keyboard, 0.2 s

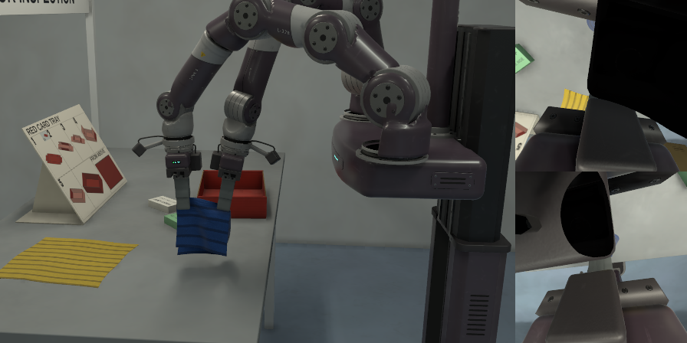R -70 429 1307, -18 98 1, 3 0 100, 2. L -161 429 1310, 6 100 0, -3 0 -100, 3. Base. Camera 580, 0 26 97, 100 -1 0

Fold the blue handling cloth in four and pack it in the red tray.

R> f1 w1 z2 L> f1 w1 z2
